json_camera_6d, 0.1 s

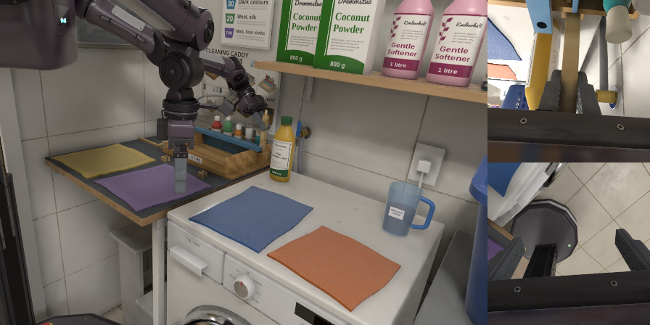R -131 25 700, -9 93 35, 19 36 -91, 110. L 80 -133 1274, 48 86 -16, 63 -22 74, 17. Base. Camera 1321, 8 -93 -35
{"right": {"position": [-0.131, 0.025, 0.700], "rotation": [0.978, 0.013, 0.208, 0.189, 0.359, -0.914], "gripper": 0.110}, "left": {"position": [0.080, -0.133, 1.274], "rotation": [-0.607, 0.458, 0.649, 0.632, -0.217, 0.744], "gripper": 0.017}, "base": [0.000, 0.000, 0.000]}

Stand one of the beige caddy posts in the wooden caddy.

{"right": {"position": [-0.132, 0.025, 0.700], "rotation": [0.978, 0.012, 0.207, 0.189, 0.359, -0.914], "gripper": 0.110}, "left": {"position": [0.079, -0.128, 1.275], "rotation": [-0.608, 0.457, 0.649, 0.632, -0.217, 0.744], "gripper": 0.000}, "base": [0.000, 0.000, 0.000]}
